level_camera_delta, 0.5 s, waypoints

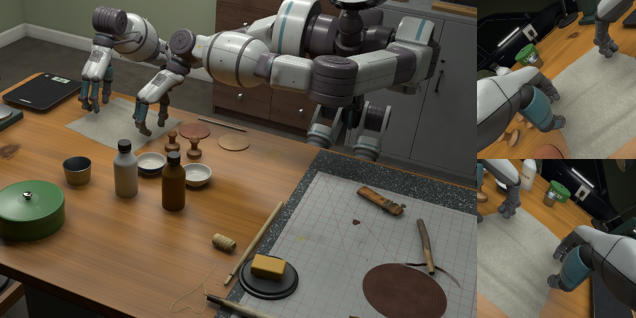R -373 887 1661, 0 100 -2, -35 -2 -93, 44, tips 21 26 153, 30 90 155, 6 90 155. L -196 892 1550, -1 100 -1, 66 1 75, 42, tips 22 -27 153, 30 -89 155, 6 -90 154. Camera 1840, 3 54 84, 100 -6 0

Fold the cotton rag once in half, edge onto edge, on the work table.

R500508499499500500501t500499500i500500500m500500500 L500506500500500500501t500502500i500499500m500500500
